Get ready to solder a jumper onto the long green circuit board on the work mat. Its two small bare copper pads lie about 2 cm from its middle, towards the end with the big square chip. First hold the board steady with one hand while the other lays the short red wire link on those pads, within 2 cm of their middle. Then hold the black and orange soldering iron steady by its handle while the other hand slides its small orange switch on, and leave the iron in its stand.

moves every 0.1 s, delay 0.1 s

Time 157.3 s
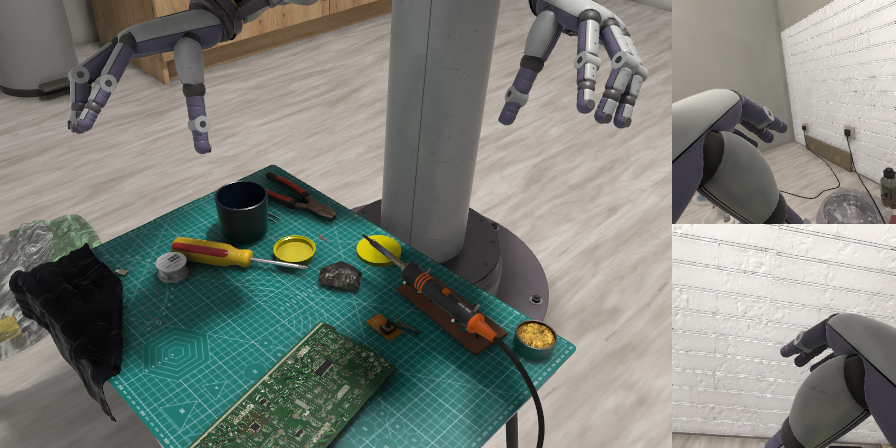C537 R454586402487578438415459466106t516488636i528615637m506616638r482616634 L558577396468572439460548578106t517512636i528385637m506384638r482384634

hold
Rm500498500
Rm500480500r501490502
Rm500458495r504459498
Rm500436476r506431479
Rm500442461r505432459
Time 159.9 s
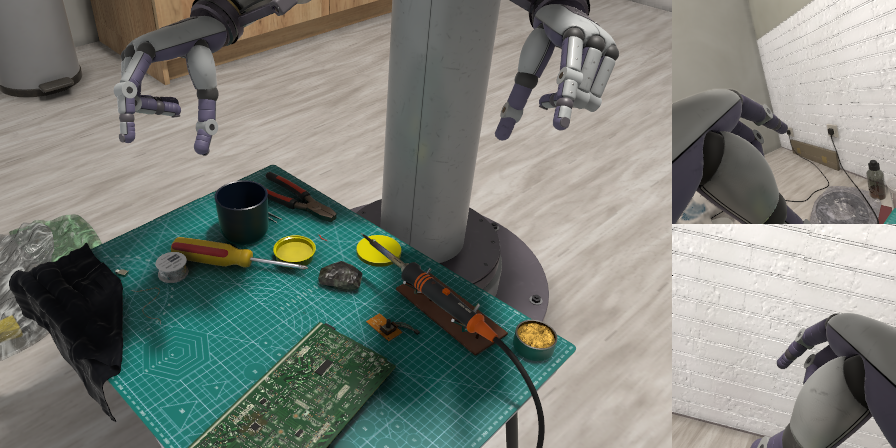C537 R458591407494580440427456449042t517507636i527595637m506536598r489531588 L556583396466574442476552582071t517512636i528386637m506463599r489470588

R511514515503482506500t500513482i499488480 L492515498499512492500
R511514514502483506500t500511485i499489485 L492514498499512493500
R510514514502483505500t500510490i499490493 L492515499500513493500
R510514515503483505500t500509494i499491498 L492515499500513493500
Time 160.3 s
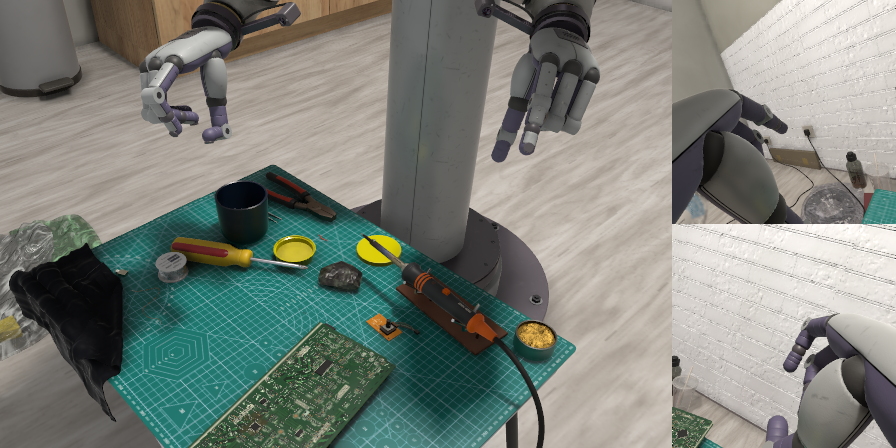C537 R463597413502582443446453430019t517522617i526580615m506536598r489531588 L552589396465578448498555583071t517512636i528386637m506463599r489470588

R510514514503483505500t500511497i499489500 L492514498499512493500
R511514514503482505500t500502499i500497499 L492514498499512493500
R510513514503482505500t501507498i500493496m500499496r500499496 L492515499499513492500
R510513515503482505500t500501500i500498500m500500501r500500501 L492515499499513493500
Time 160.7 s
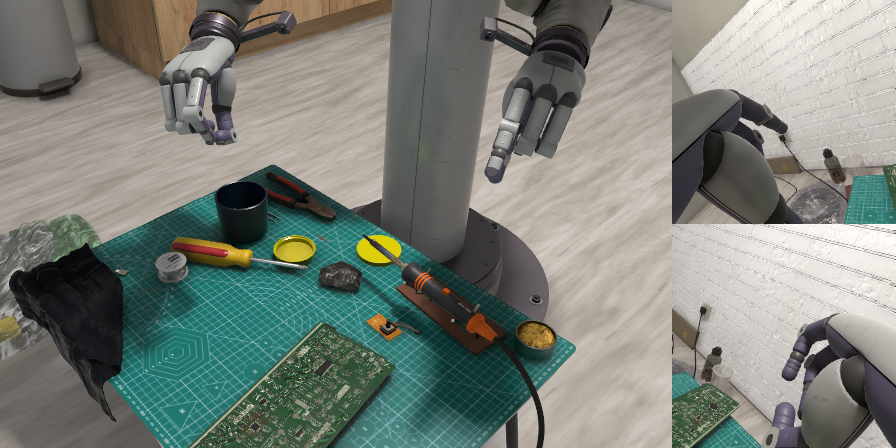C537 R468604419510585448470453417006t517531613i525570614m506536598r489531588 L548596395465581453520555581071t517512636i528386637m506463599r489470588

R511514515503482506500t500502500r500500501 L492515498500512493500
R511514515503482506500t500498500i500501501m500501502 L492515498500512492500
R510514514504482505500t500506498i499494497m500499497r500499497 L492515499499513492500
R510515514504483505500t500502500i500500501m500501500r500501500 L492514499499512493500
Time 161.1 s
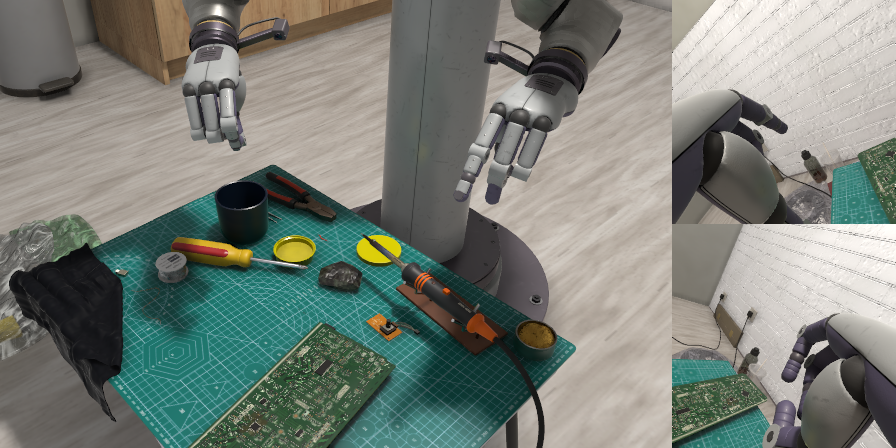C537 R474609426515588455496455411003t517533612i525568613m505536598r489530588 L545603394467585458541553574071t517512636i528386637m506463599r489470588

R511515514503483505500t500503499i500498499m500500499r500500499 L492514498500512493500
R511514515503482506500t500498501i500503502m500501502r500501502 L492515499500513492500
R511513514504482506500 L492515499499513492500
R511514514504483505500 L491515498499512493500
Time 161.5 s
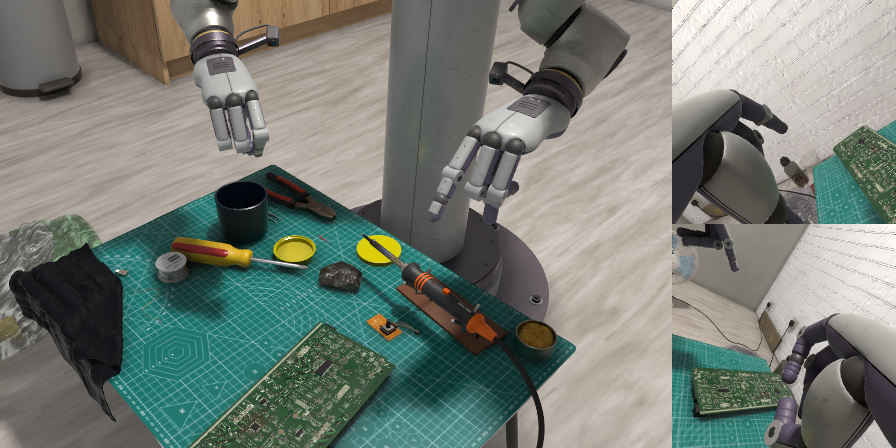C537 R479616432517592464524460411000t517536612i524566613m506536598r489531587 L541610394470588463560547564071t517512636i528386637m506463599r489470588

R511514514504483505500 L492515498500512493500
R512514514504483506500 L492515499500512492500
R512514513503483506500 L492514499499512492500
R512514513503483505500 L491515499499513493500
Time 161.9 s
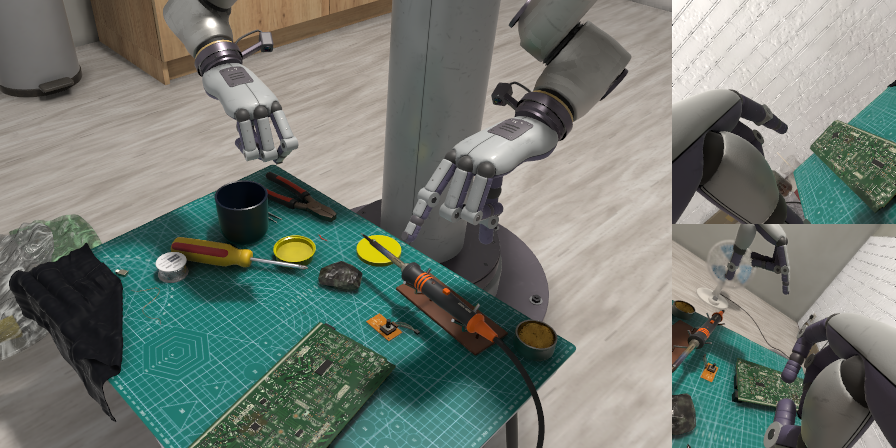C537 R484622439518595473549468419001t517535612i525567614m506537599r489531588 L538616394474591467576540551071t517512636i528386637m506463599r489470588

R512514513504483505500 L491515498499513493500
R512514514504483506500 L492515498499512492500
R512514514504483506500 L492514499500512492500
R512514513503483505500 L491514499500512492500
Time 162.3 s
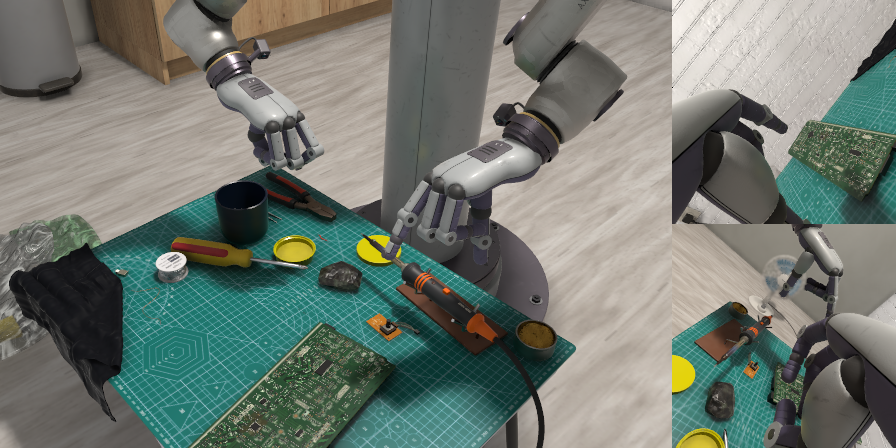C537 R489628445515597482570477433001t517535612i525567614m505537599r489531588 L534623393479593470588531535071t517512636i528386637m506463599r489470588

R512514513503483505500 L491515499499512493500
R512514514504483506500 L491515499499512493500
R512514514504483506500 L491515499499512492500
R513514514504483506500 L491515499499512492500
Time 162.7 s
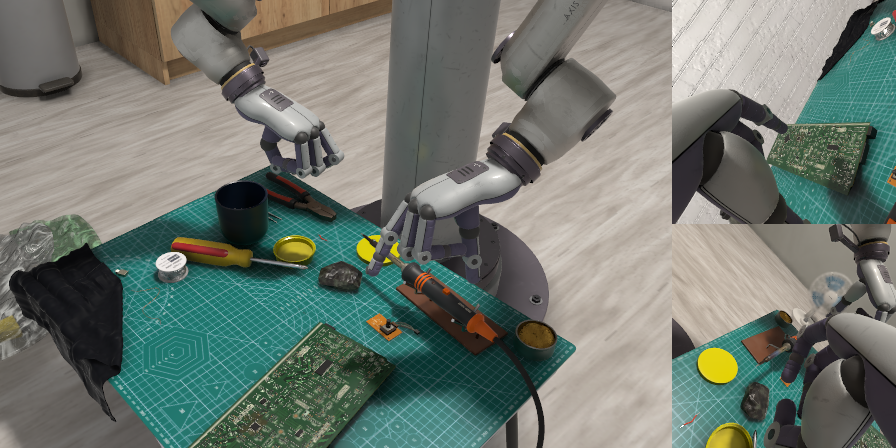C537 R494635451511599490587486453001t517535612i525567614m505537599r489531588 L531630392485595472596521518071t517512636i528386637m505463599r489470588

R513513513503483506500 L492514499499512493500
R513514513503483506500 L492515499499513492500
R513515514504483505500 L491516499499512492500
R511525512503486505500 L492522499499510494500
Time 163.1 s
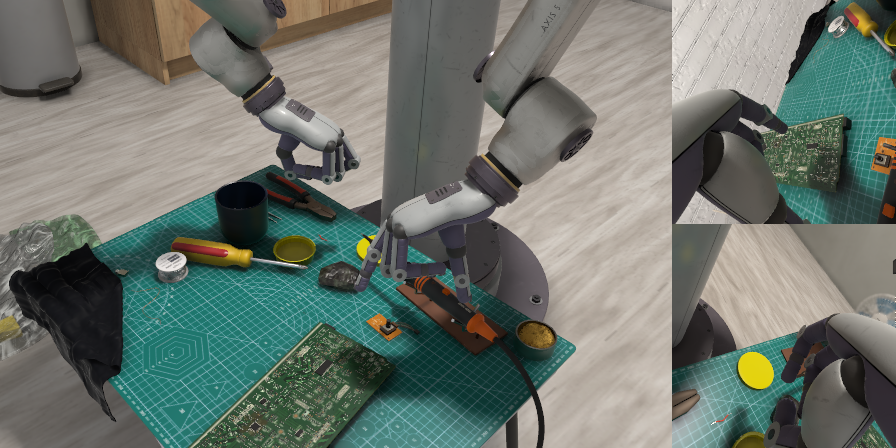C537 R499641458504600497597495476001t517534612i525567614m506537599r489531588 L527637392491596473600509499071t517512636i528386637m506463599r489470588

R507538507502491504500 L494531500500508495500
R503541504502495502500 L497533500500505497500
R500535501 L499527500
R500527500 L500521500
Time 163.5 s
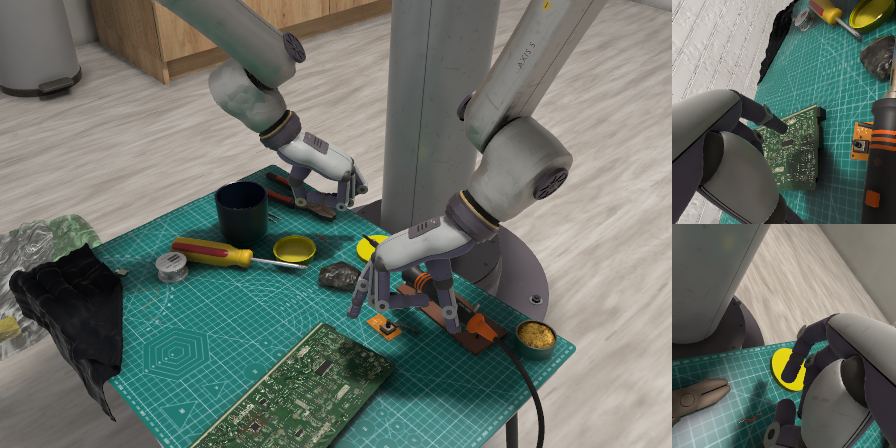C537 R502656461500600500599500489001t517535612i525567614m505537599r489531588 L525649392495596473599502488071t517512636i528386637m506463599r489470588

R500519500 L500516500
R500512500 L500510500
L500504500
hold
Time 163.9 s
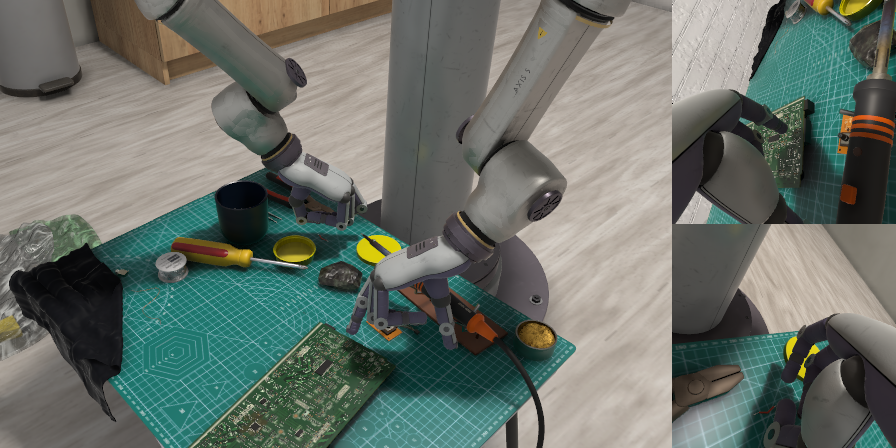C537 R502664461500600500599500488001t517535612i525567614m505537599r489531588 L525655392494596473599503488071t517512636i528386637m505463599r489470588

hold
R499501500500499500500 L499500500
R497505499500497500500 L497502497499504500500
R496509499500495500500 L495504494497508501500
R496513499500495500500 L494506492496509501500
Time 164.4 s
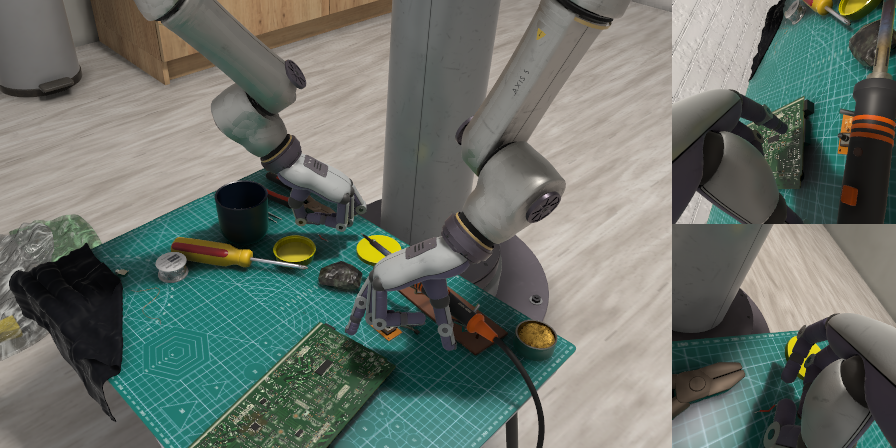C537 R502665461500600500600500491001t517535612i525567614m506537599r489531588 L524656392494596473599503486071t517512636i528386637m505463599r489470588

R497515499500497500500 L494508493497508501500
R498513500 L496509495498505501500
R499510500 L499508498
R500507500 L500506500
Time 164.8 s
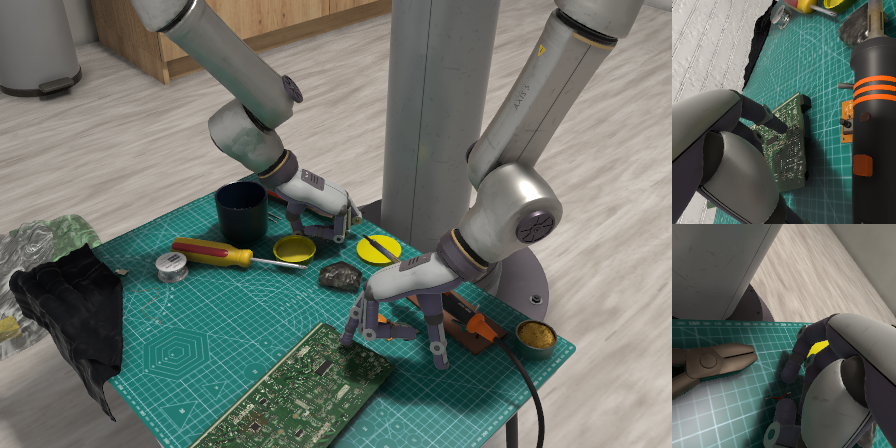C537 R500671460500600500600500495001t517535612i525567614m506537599r489531588 L522659388490595469597503475071t517512636i528386637m506463599r489470588

R501505500 L500505500
Rt500501500 L500503500
Rt500501501i500501502
Rt500501500i500500501m500500499r500500499
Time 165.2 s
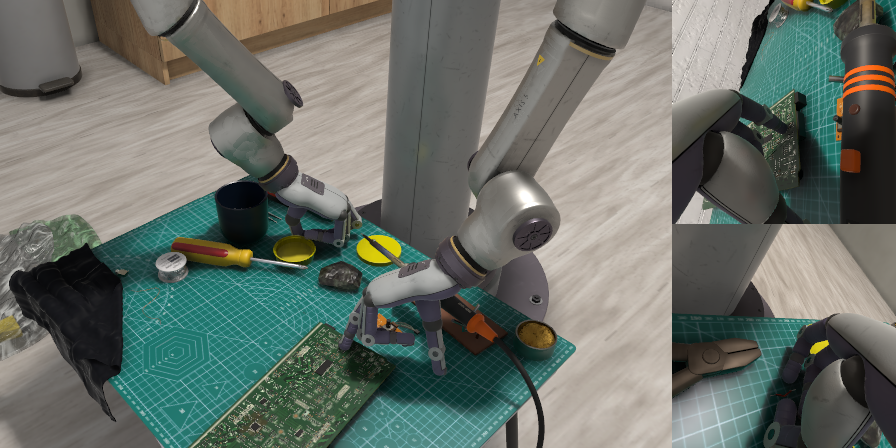C537 R500672460500600501600500495000t517535612i525566613m506537599r489531588 L522661388489595469597503475071t517512636i528386637m506463599r489470588

Rt500503500i500498500m500498496r500499496
Rt500504499i500497499m500498495r500498495
Ri500496499m500498495r500499495
Rt501504499m500498495r500499495
R500499500i500498500m500498495r500499495
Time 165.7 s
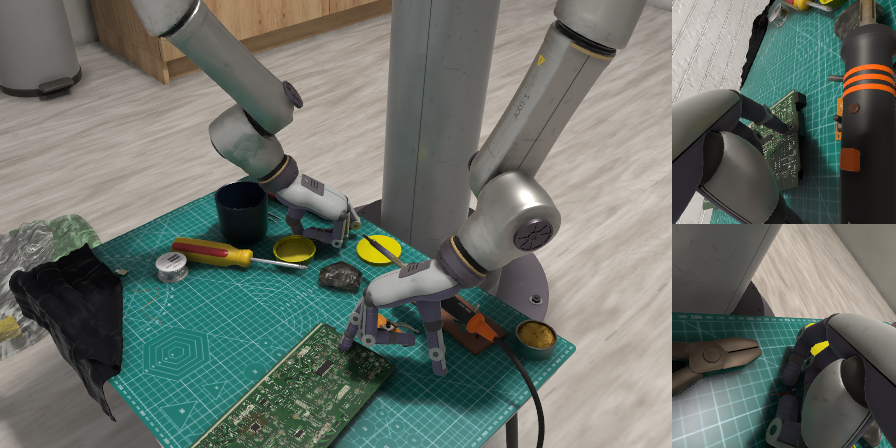C537 R500672460500600500600500495000t517538611i524563611m505534593r489530583 L522661388489594469597503475071t517512636i528386637m506463599r489470588

R500495500i500498500m500498495r500499495
R500490500t500502500i500498500m500499495r500499495
R500486500t500502500i500498500m500499495r500499495 Li500502500
R501486500t499502502i500498503m500504511r500502511 Li500503501
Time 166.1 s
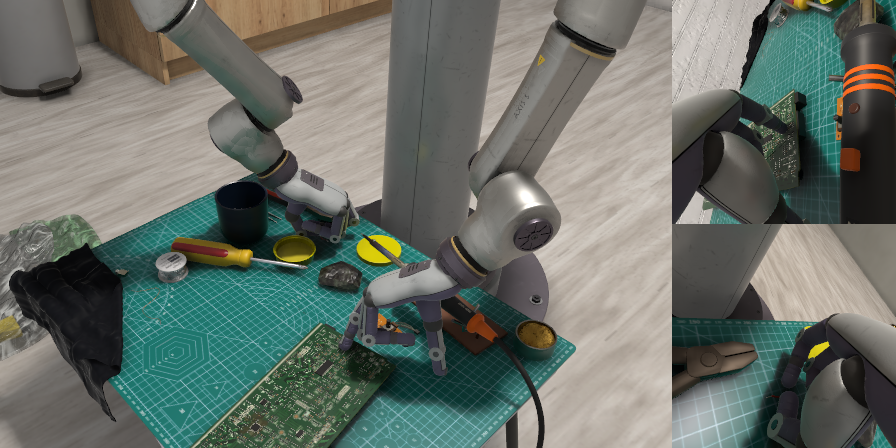C537 R500669460500600500600500495000t518541611i524561611m505532587r489528576 L522661388489594469597503475071t517512636i528386637m506463599r489470588

R500492499t499503502i500498503 Li500504501
Ri500497502 Li499505501
Rt500503501i500496501 Li499506501
R500500500i500497500 Li499506501
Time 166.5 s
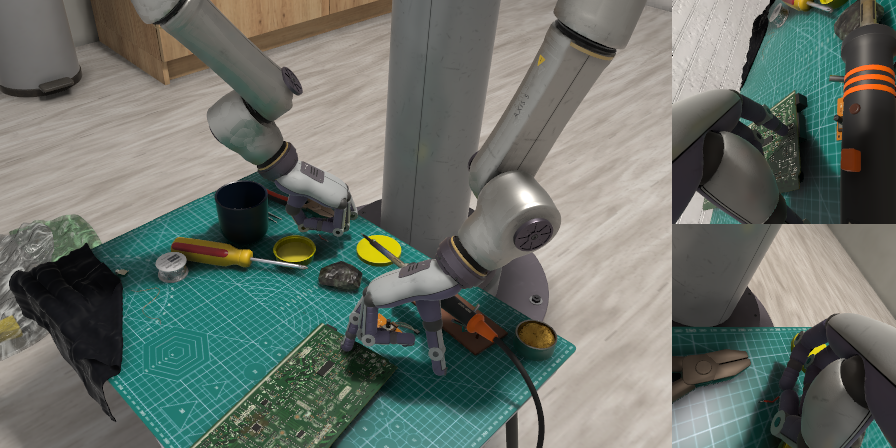C537 R500667460500600500600500495000t517544613i524558614m505536598r489530588 L522661388489594469597503475070t517512636i528390638m505463599r489470588

Rt500502500 Li499507502
Rt500502499 Li499509503
Rt500500499
Rt501500498i500497498m500499497r500500497 Li499506501
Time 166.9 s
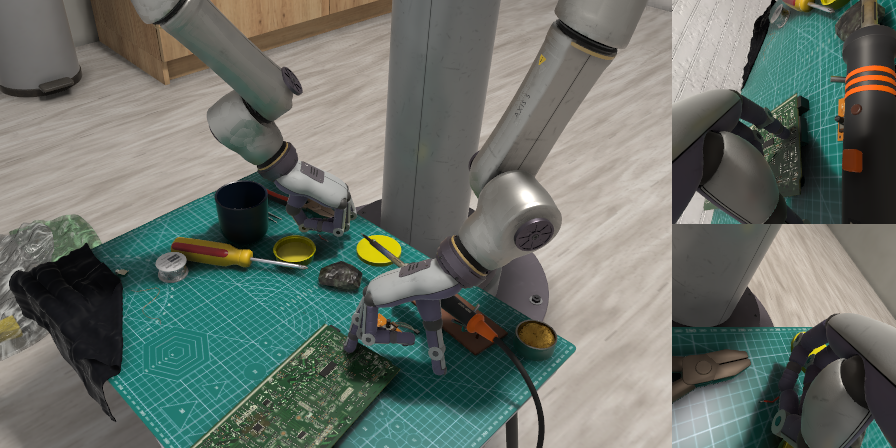C537 R500667460500600500600500495000t517545613i524557615m505536598r489530588 L522660388488594469597504475067t517512636i527395640m506463599r489470588

Rm500498495r500499495 Li500503500
Rt500500499m500498495 Li500501500
R500501500t500499500i500500499m500499498r500499498 Li500500499
R500502500t500496502i501506500m500501502r500500502 L500503500i500499500
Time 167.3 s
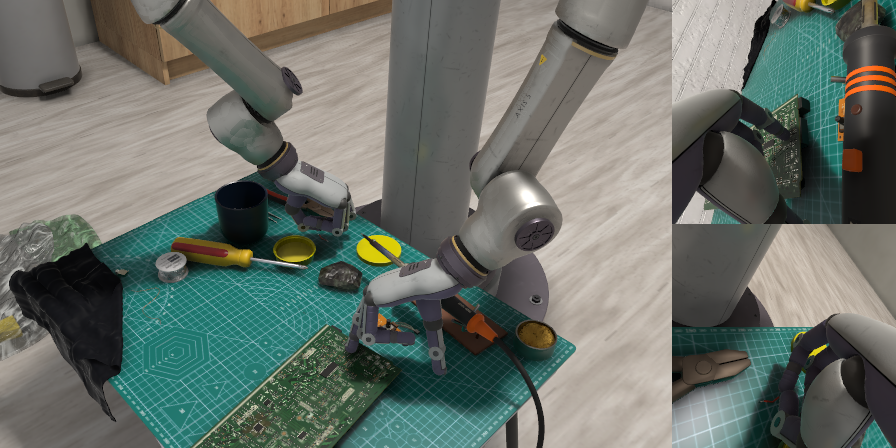C537 R500667460500600500600500495000t517543612i523555614m506534593r489530584 L522660388488594469597504475067t517512636i527395640m506463599r489470588

R500504500t500493500i501511500m500502505r500501504
R500507500t500493500i501510500r500501504
R500509500t500495500m500501503
R500510500t500498500 Li500499499
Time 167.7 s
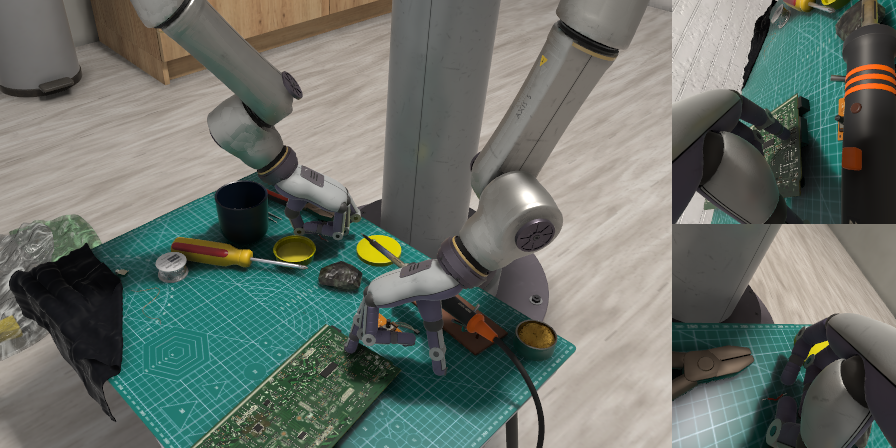C537 R500669460500600500600500495000t517536613i524566614m506536598r489530587 L522660388488594469597504475067t517512636i527395640m505463599r489470588

R500509500
R500507500 Li500498499
R500504500 Li500499500
Li500501501
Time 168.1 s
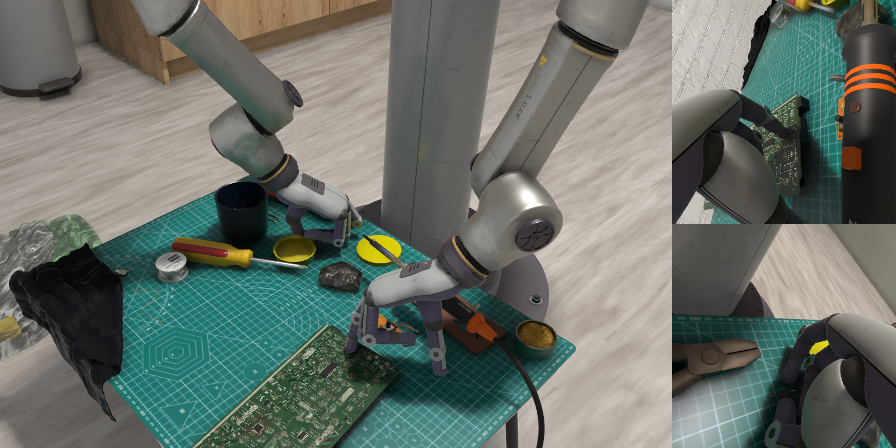C537 R501672460500600500600500495000t517535612i525567613m506536598r489530588 L522661388488594469597504475068t517512636i528394639m506463599r489470588

hold
Ri500501502 Li500501500
hold
hold
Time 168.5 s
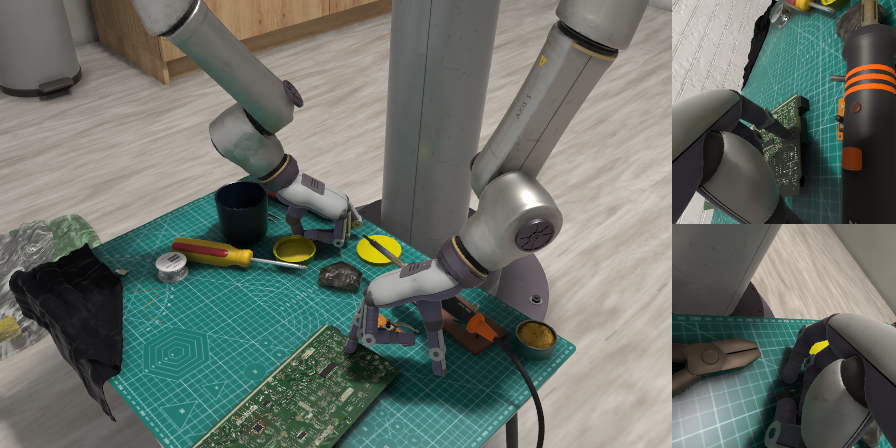C537 R501672460500600500600500495000t517535612i525567613m506536598r489530588 L522661388488594469597504475068t517512636i528394639m506463599r489470588

hold
Rt500505500i500496501
Li500501500
Li500502501
Ri499496501 Li500503501
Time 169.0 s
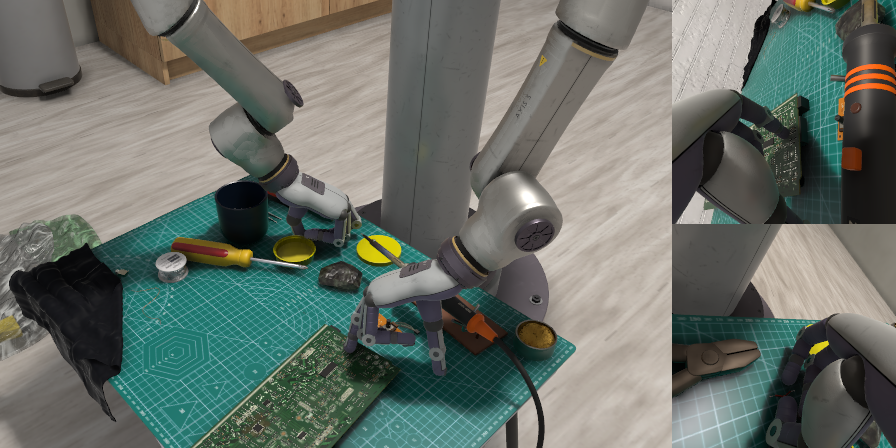C537 R501672460500600501600500495000t517538612i524564613m505536598r489530588 L522661388488594469597504475068t517512636i528394639m505463599r489470588

hold
Rt500502500i500496501
Rt500503500i500496501 Li500502500
Ri500496501
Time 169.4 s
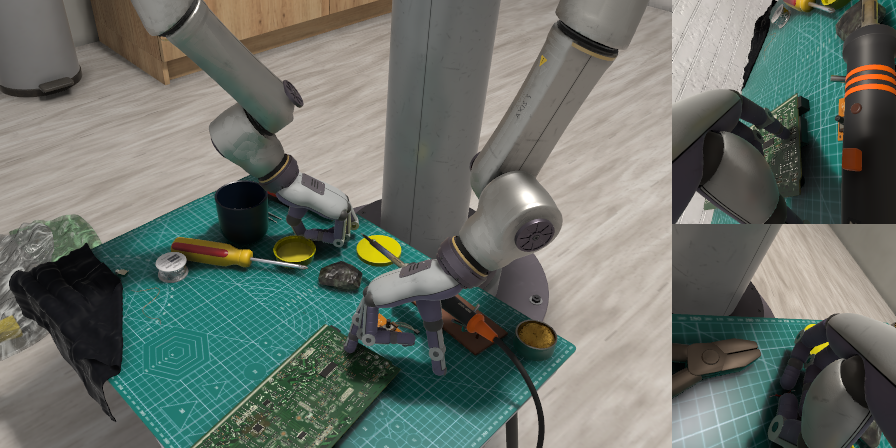C537 R501672460500600501600500495000t517541612i524559613m505536598r489530588 L522660388488594469597504475067t517512636i527394640m506463599r489470588

Rt500503500
R499502499t500503501
hold
Rt500503501i500501501 Li500503501
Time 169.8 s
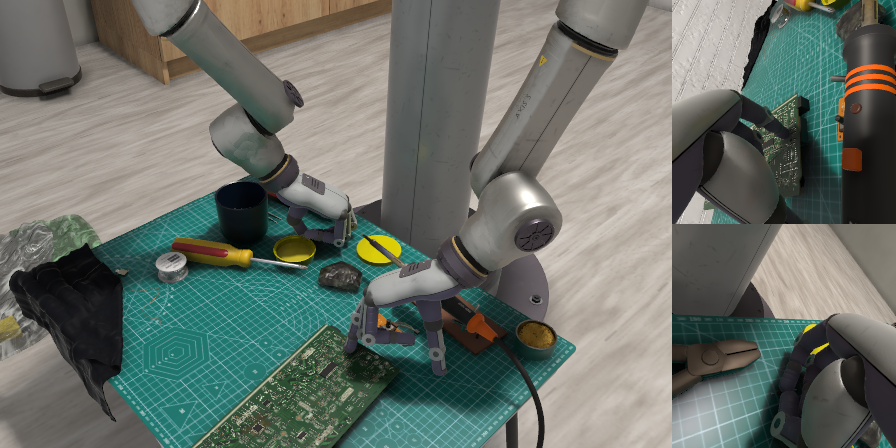C537 R501672460500600501600500495000t517543612i524556613m506536598r489530588 L522661388488594469597504475067t517512636i528394639m506463599r489470588

hold
hold
Li500503500
Rt500499500i500499500
Rt501501498i500497498m500499497r500500498
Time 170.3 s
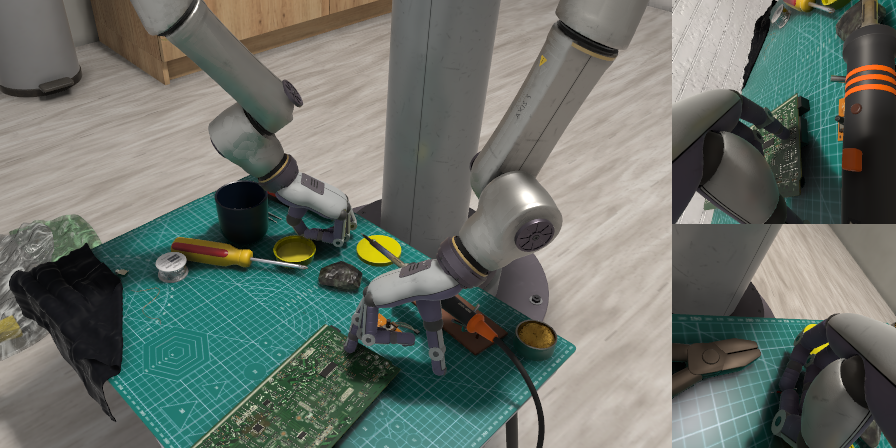C537 R500672460500600501600500495000t517545613i524557614m505536598r489530588 L522660388488594469597504475067t517512636i527394639m506463599r489470588

Rt501504496i499494496m500498495r500498495 Li500504501
Rt501506496m500498495 Li499506502
Rm500498495r500499495
Rm500498495r500499495 Li500505501
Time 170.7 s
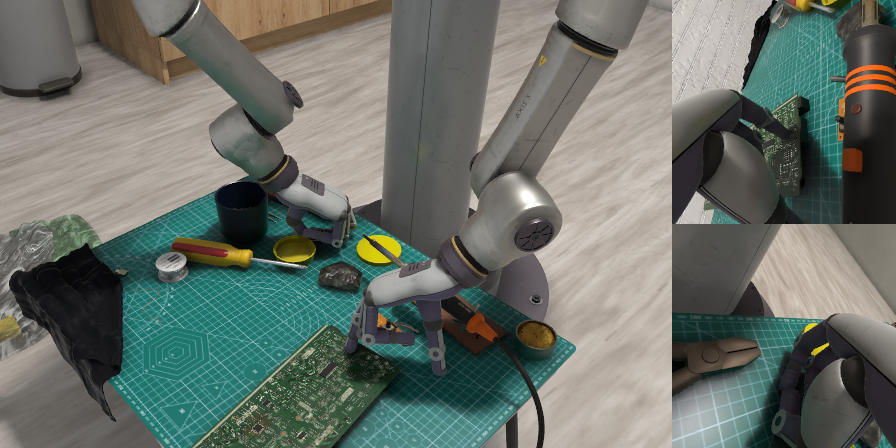C537 R501672460500600500600500495000t517545611i523555612m505535593r489529583 L522660388488594469597504475067t517512636i527395640m505463599r489470588

Rm500498495r500499495 Li500504500
Rm500498495r500499495 Li500503500
Rm500499495r500499495 Li500502500
Rm500499495r500499495
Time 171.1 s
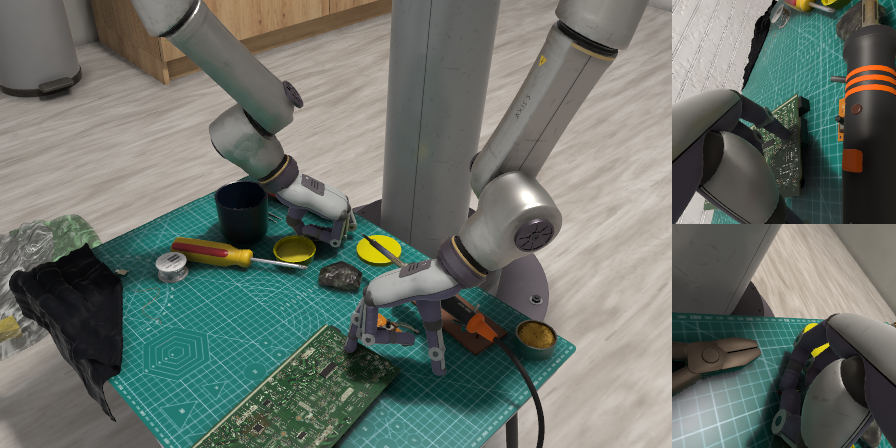C537 R501672460500600500600500495000t517545611i523555612m506532587r489528577 L522660388488594469597504475067t517512636i527394639m505463599r489470588

Rt501505498m500499495r500500495
R500498500m500499495 Li500503501
R500495500t501504498i500496498m500500496r500501497 Li500504501
R500491500t501504498
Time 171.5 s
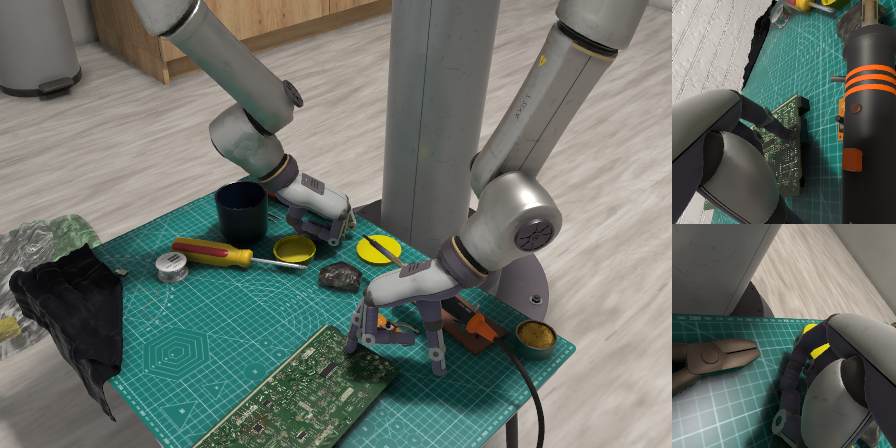C537 R501672460500600500600500495000t517545611i523555612m505531581r489527572 L522660388488594469597504475067t517512636i527394639m505463599r489470588

R499487500i500497498m500501498
R500483500
R500482499
R501488500
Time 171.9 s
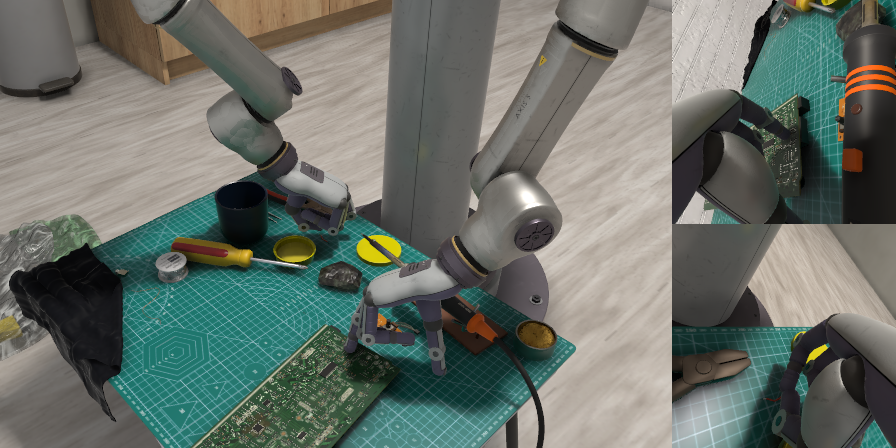C537 R500665460500600500600500495000t517545611i523555612m506532578r489528570 L522660388488594469597504475067t517512636i527394640m506463599r489470588

R500496500i500497499
Rt501500501i500500501
Rt501500500m500500503r500501502
Rm500501506r500501504
Rm500501507r500500505 Li500503500
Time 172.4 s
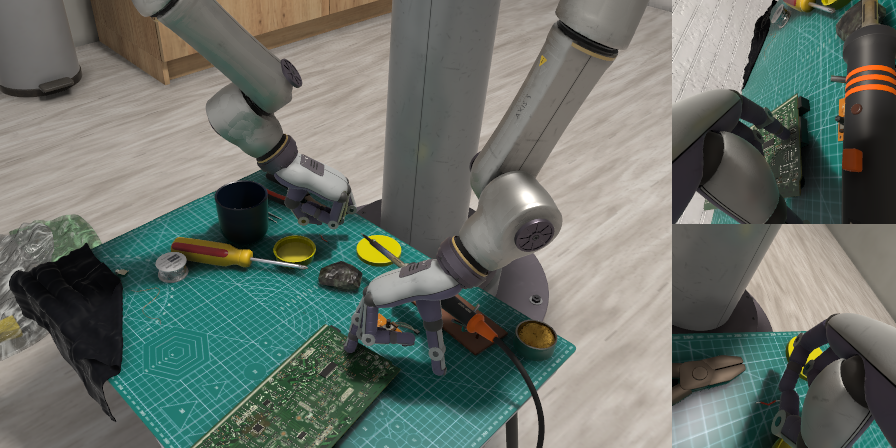C537 R500663460500600500600500495000t517544612i523556614m505532579r489528571 L522660388488594469597504475067t517512636i527394640m506463599r489470588

Rm500501506r500500505
hold
Rt500501500m500500503r500500502 Li500505501
Rr500500502 Li500504501
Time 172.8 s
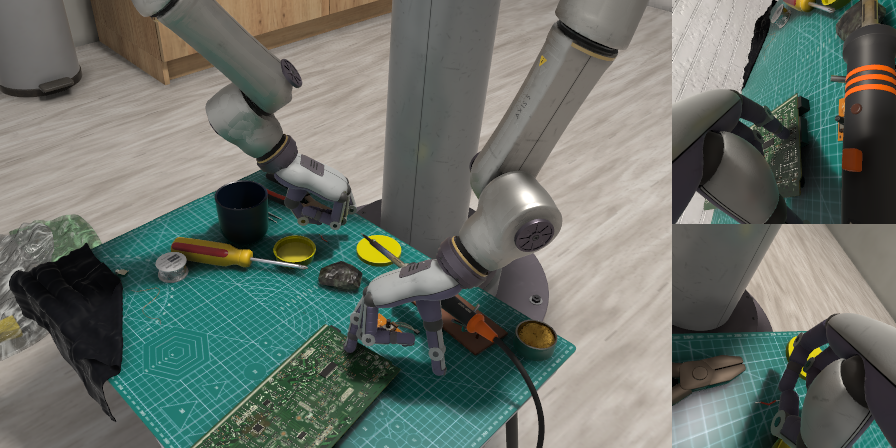C537 R500663460500600500600500495000t517544612i523556614m505533588r489528577 L522661388488594469597504475067t517512636i527394639m506463599r489470588

Li500505501
Li499506501
hold
Li499507502
hold
L501503500i499506501
hold
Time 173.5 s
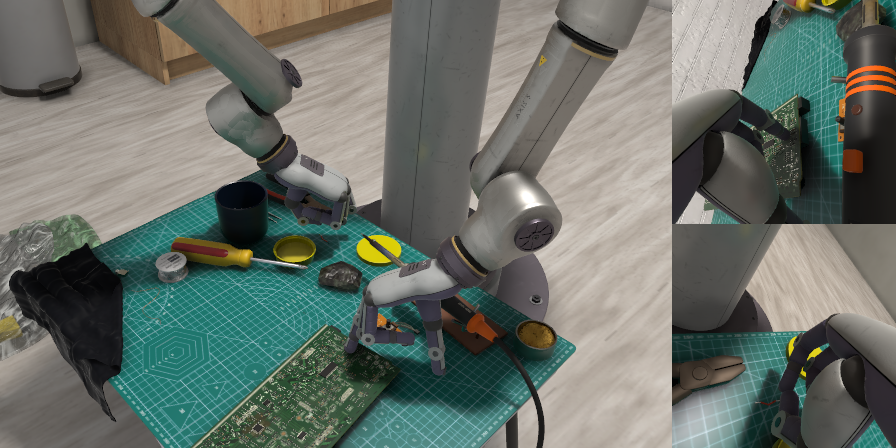C537 R500663460500600500600500495000t517544612i523556614m505533588r489528578 L522660388488594469597504475067t517512636i527395640m506463599r489470588

Li500504500
Li500503500
hold
Li500504501
Li499505501
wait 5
Li499506501
hold
R500502500
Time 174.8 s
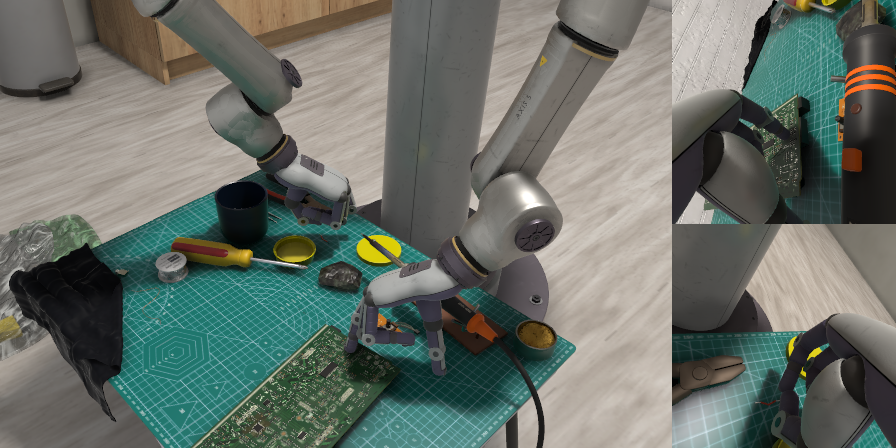C537 R500663460500600500600500495000t517544612i523556614m505533588r489528578 L522660388488594469597505475067t517512636i527395639m505463599r489470588

R501507499500502500500t500498500i500503500m500501504r500501504
R501512499500503500500t500494501i501509501m500503508r500502508
R501514499500502500500t500493500i501510501m500503509r500502509
R500515499t501493501i501508500
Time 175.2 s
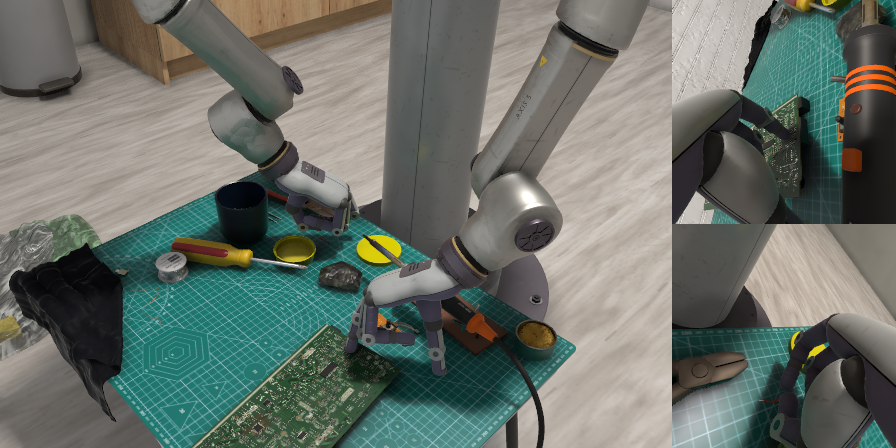C537 R501667460500600500600500493000t517540613i524561614m506535594r489530584 L522660388488594469597505475067t517512636i527395639m506463599r489470588

R500512500t500496500m500501503
R500509500
R500506500
R500504500
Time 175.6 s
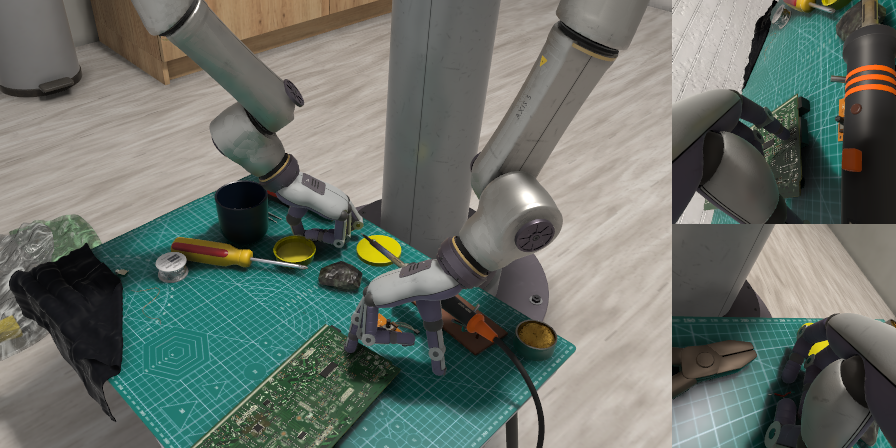C537 R501672460500600500600500492000t517535613i525567613m506536598r489531588 L522660388488594469597505475067t517512636i527395640m506463599r489470588

hold
Ri500500502
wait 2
Rt501500501
Ri500501503
Rt501501501i500500502
Rt500505500i499496501
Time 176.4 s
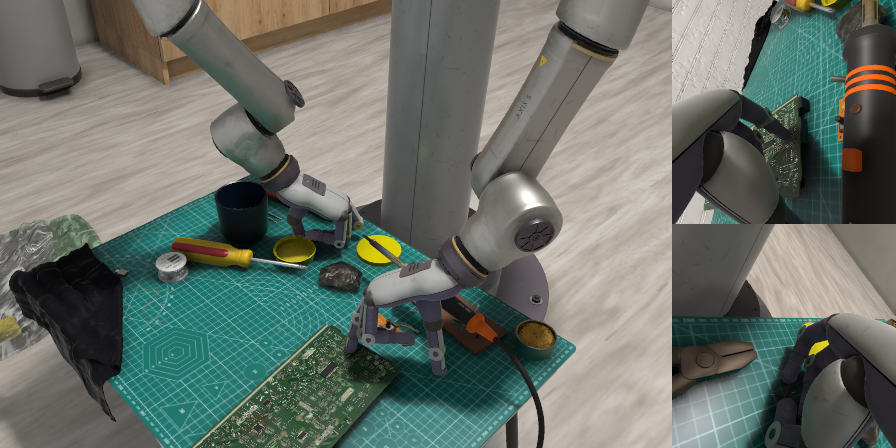C537 R501672460500600501600500492000t517535613i525566613m505536598r489531588 L522660388488594469597505475067t517512636i527395640m505463599r489470588

hold
Ri499496501
Ri499496501
Ri500496501
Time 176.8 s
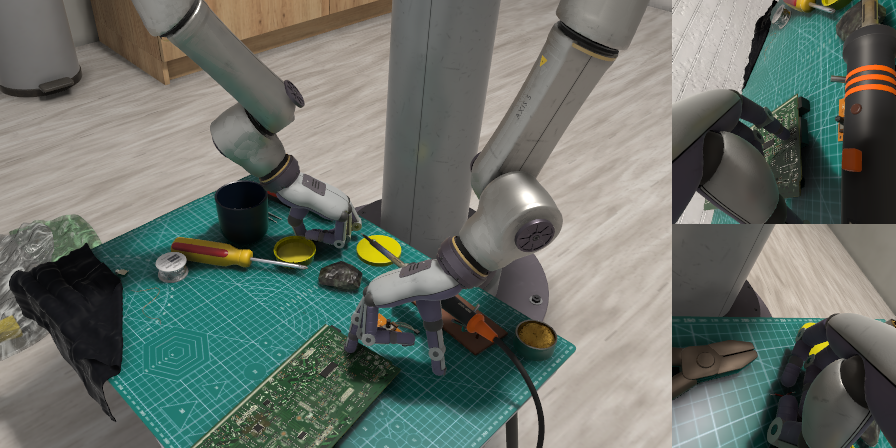C537 R501672460500600501600500492000t517539612i524562613m505536598r489531588 L522660388488594469597505475067t517512636i527395640m506463599r489470588

Rt501502500i500496501
Rt501503500i500496501
Rt500504501
Rt500504501
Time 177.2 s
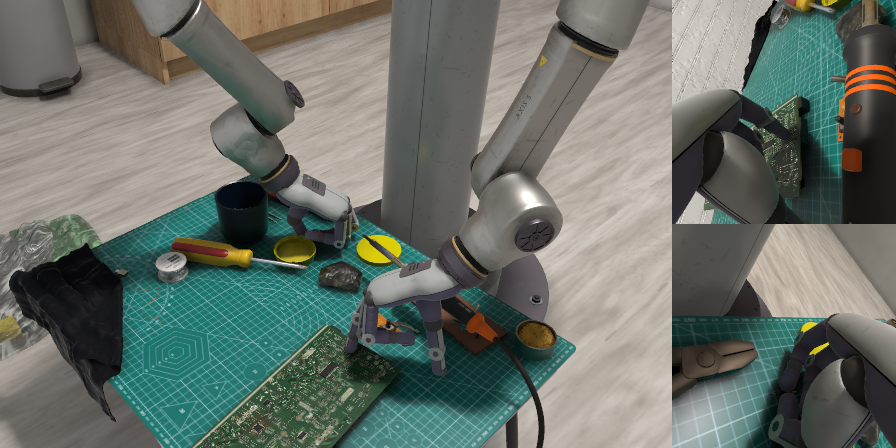C537 R501672460500600501600500492000t517541612i524557613m506536598r489531588 L522660388488594469597505475067t517512636i527395640m505463599r489470588

hold
Rt500504500
hold
hold
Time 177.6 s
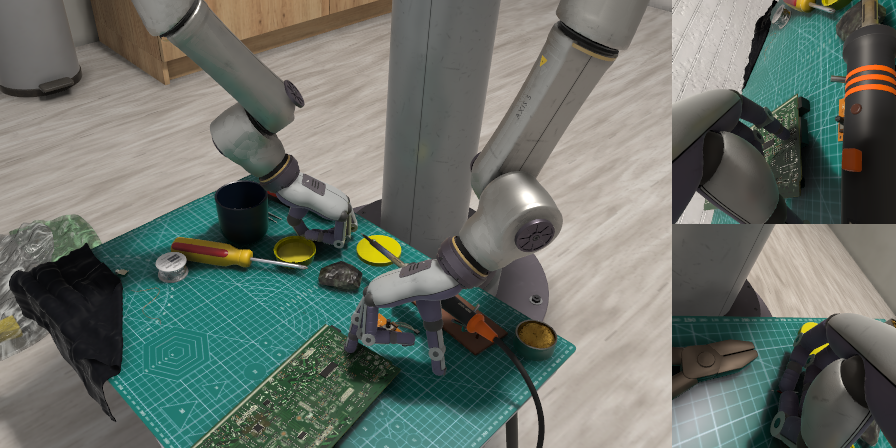C537 R501672460500600501600500492000t517543613i523556613m505536598r489531588 L522660388488594469597505475067t517512636i527395640m506463599r489470588

hold
Rt500499499
Rt501501498i500498499m500499498r500499497
Rt501503498i500496498m500498495r500498495
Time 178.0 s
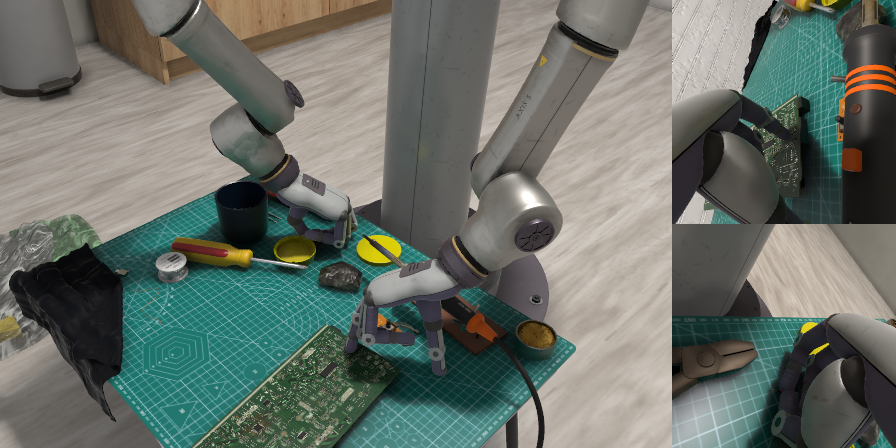C537 R501672460500600501600500492000t517544613i523556613m506536598r489531588 L522660388488594469597505475067t517512636i527395640m506463599r489470588

Rt501504498m500498495
Rm500498495r500499495
Rm500498495r500499495
Rm500498495r500499495
